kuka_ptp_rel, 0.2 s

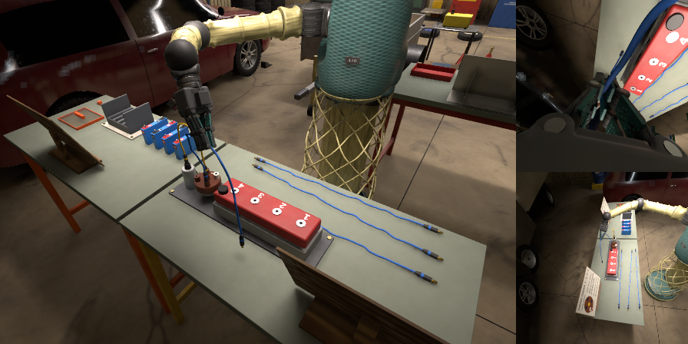R joints 89 50 99 84 95 66 138, 934 -267 387, 37 39 -84, -91 31 -26, 5. Torso joints 823. Camera 1478 140 815, -71 -33 -63, -40 92 -4

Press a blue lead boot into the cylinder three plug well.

GRIP(0.2)
